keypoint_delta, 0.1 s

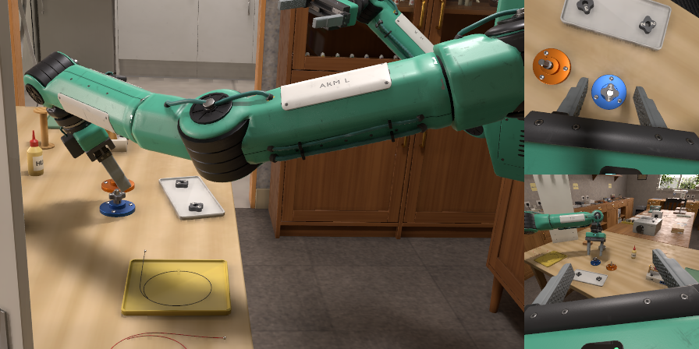R 94 207 1539, -79 7 -60, -61 -17 78, 110. L -234 459 1163, 44 87 23, 43 2 -90, 64. Camera 1285, 2 36 93, 100 -5 0

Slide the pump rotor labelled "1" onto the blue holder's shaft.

R500500500500500499501499499 L517470494474515506470505504
